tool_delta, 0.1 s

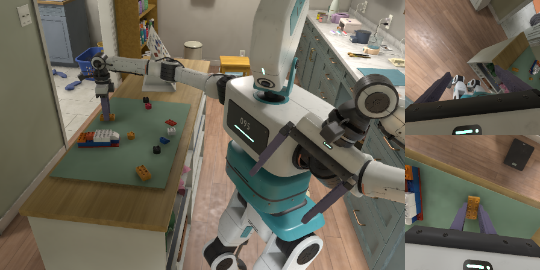R -407 732 1293, 0 100 0, -11 0 99, 30. L 182 448 497, -43 90 7, -73 -39 56, 128. Base. Camera 770, 2 53 84, 100 -4 0

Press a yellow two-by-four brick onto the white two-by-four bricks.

R498481472500500500489 L500500500
